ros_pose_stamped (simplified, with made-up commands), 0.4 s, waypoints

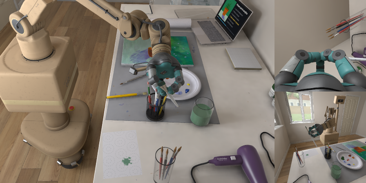R 639 -525 324, 4 -94 -34, 79 24 -57, 4, tips 0 -8 108, 9 5 110, -16 9 113. Camera 560 -1014 788, 0 72 -69, 100 2 1
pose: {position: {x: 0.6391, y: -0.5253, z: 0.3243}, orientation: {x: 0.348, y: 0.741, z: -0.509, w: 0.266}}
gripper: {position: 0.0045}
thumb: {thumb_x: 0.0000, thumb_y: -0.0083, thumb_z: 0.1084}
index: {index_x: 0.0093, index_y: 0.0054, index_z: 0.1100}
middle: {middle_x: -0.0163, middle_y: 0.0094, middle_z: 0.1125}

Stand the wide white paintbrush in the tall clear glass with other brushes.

pose: {position: {x: 0.6064, y: -0.6507, z: 0.3864}, orientation: {x: 0.168, y: 0.681, z: -0.671, w: 0.240}}
gripper: {position: 0.0000}
thumb: {thumb_x: 0.0000, thumb_y: -0.0048, thumb_z: 0.1056}
index: {index_x: 0.0043, index_y: 0.0027, index_z: 0.1051}
middle: {middle_x: -0.0089, middle_y: 0.0054, middle_z: 0.1062}
